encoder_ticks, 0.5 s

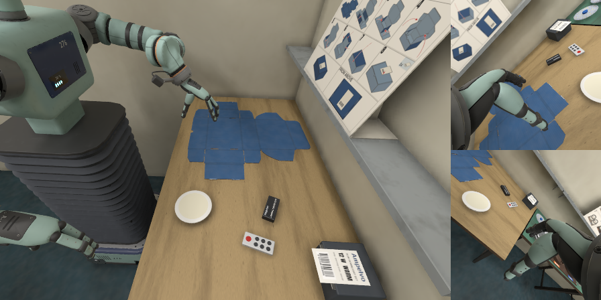R joints 19 142 -57 132 -12 2 132, 310 -467 1034, 0 0 -100, 100 0 0, 81, tips 13 -10 103, 18 89 104, 3 90 105. L joints 80 22 -58 95 81 -114 118, 496 -65 1045, -4 -11 -99, -100 2 4, 81, tips 13 10 103, 18 -89 104, 3 -89 105. Torso joints 287. Base. Camera 582 -599 1405, 0 73 -68, 100 3 3
2267,3665,1405,3547,1910,2076,3545,81,13,-10,103,18,89,104,3,90,105,2958,2295,1391,3132,2975,752,3391,81,13,10,103,18,-89,104,3,-89,105,287,0,0,2048

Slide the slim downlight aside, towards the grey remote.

2272,3666,1401,3548,1909,2079,3543,81,13,-10,103,18,89,104,3,90,105,2636,2361,1791,3054,2733,865,2947,81,13,10,103,18,-89,104,3,-89,105,286,0,0,2048
